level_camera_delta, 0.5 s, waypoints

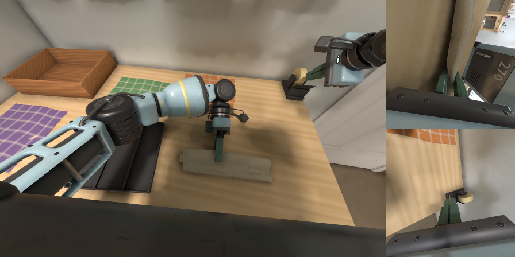R 370 256 380, 5 80 60, 5 -60 80, 2. L 79 407 173, -5 53 -85, -3 -85 -53, 15. Base. Head 5 55. Camera 432, 0 82 57, 100 0 0

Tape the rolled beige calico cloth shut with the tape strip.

R439501459497493500498 L494501513502489500496 B500500500
